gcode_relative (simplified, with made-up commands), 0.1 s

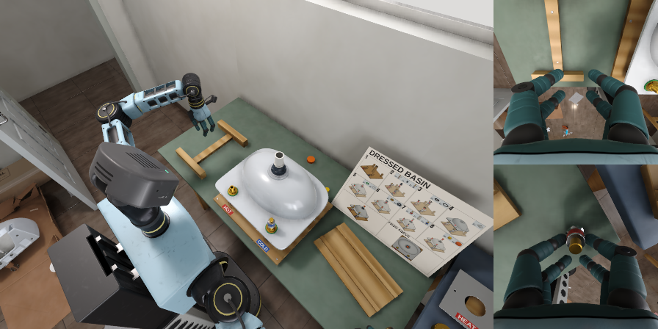R 297 -559 28, 0 0 -100, -62 -79 0, 23, tips 19 -20 131, 19 20 131, -19 13 131, -19 -14 131. L 420 367 253, 0 0 -100, 0 -100 0, 34, tips 18 25 131, 19 -25 131, -19 -25 131, -19 24 131. Base. Camera 86 -344 1013, 35 47 -81, 73 -68 -7

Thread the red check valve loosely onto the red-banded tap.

T1 G91 G1 X0.0 Y0.0 Z0.0 A0.0 B0.0 C0.0 S4.5
T1 M100 (thumb) 0.0 -19.7 7.7
T1 M100 (index) 0.0 28.3 11.7
T1 M100 (middle) 0.0 23.3 12.6
T1 M100 (ring) 0.0 -22.3 13.7
T2 G91 G1 X0.0 Y0.0 Z0.0 A0.0 B0.0 C0.0 S33.6
